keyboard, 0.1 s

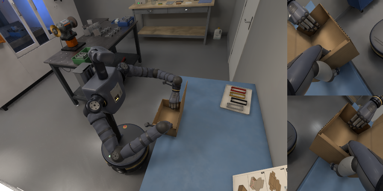R 32 939 617, -1 100 -3, 30 4 95, 6, tips 16 40 123, 21 62 125, 4 61 125, -13 60 122, -28 60 110. L 124 945 867, 3 100 7, 40 -8 91, 6, tips 16 -40 122, 22 -62 124, 4 -62 123, -12 -61 121, -28 -63 109. Base. Camera 1783, -8 67 73, 99 12 0

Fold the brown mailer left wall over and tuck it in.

R> d1 r7 w1 i1 e1 z5 thumb 0 -2 -1 index 0 1 0 middle 0 1 0 ring 0 1 0 little 0 1 0 L> d1 r10 s1 k2 j1 z5 thumb 0 1 -1 index 0 -1 0 middle 0 -1 0 ring 0 -2 0 little 0 -1 0
